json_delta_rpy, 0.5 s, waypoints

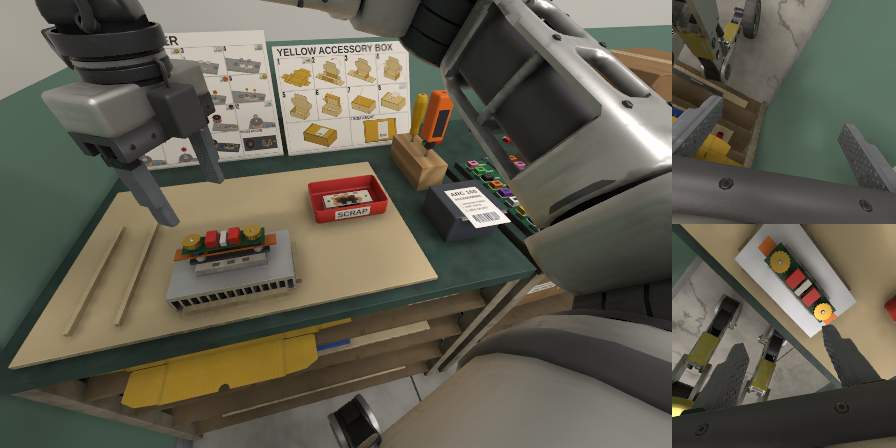R 394 -14 231, 0 0 -100, 68 -73 0, 70. L 20 375 246, 0 0 -100, 0 100 0, 110. Base. Head -30 45. Camera 110 -41 409, 61 -36 -70, -51 -86 0

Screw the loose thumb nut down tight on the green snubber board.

{"done": true}
